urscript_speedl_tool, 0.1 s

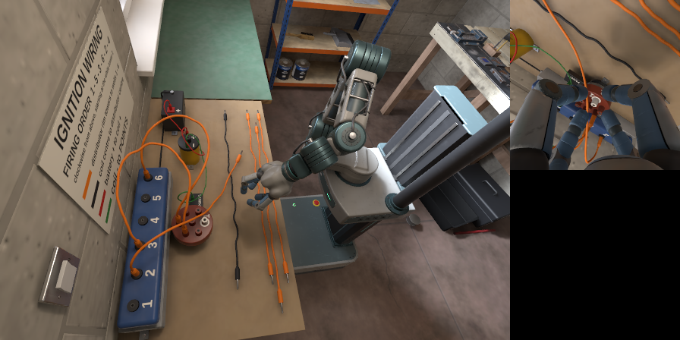R 87 695 373, -51 86 2, -7 -2 -100, 34, tips 0 -27 158, 27 0 158, 0 26 157, -26 0 158. Base. Camera 1715, 11 83 55, 99 -14 0

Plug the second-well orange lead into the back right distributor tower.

speedl(in_tool([0.019, -0.264, 0.044, -0.08, 0.63, -0.68]), a=5)
rq_move(201)
set_thumb([0.000, 0.000, 0.000])
set_index([0.000, 0.000, 0.000])
set_middle([0.000, 0.000, 0.000])
set_ring([0.000, 0.000, 0.000])
set_base([0.000, 0.000, 0.00])
